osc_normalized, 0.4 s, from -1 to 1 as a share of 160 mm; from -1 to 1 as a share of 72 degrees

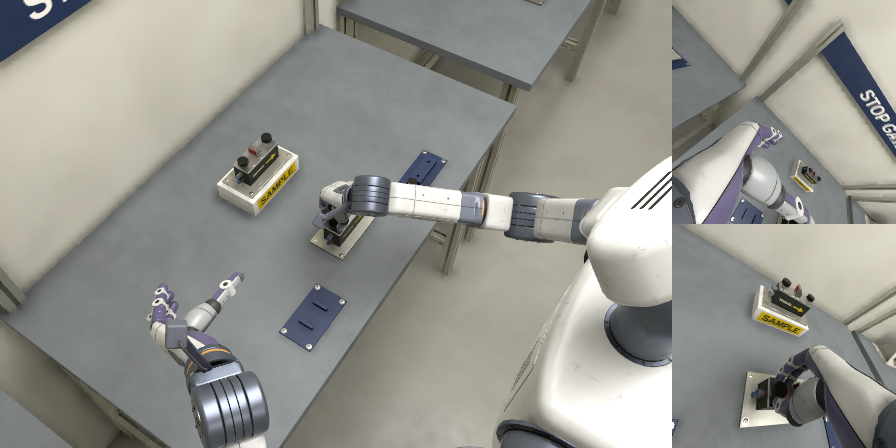R 602 -230 76, 0 0 -100, 91 -42 0, 16, tips 13 31 124, 24 63 125, 6 61 124, -10 41 57, -22 41 51. L 554 181 443, 40 -88 -25, -79 -47 39, 96, tips 15 12 123, 21 -106 124, 4 -106 125, -13 -107 122, -28 -104 102. Camera 168 422 1175, 32 -48 -82, -84 -55 0

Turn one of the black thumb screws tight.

[0.000, -0.002, 0.005, 0.005, -0.001, -0.169, 0.97, 0.006, 0.053, -0.025, -0.002, -0.024, -0.008, 0.001, -0.026, -0.007, 0.005, 0.008, -0.003, 0.000, 0.000, 0.000, 0.000, 0.000, 0.000, 0.000, 0.000, 0.000, -1.00, 0.000, 0.000, 0.000, 0.000, 0.000, 0.000, 0.000, 0.000, 0.000, 0.000, 0.000, 0.000, 0.000, 0.000, 0.000]
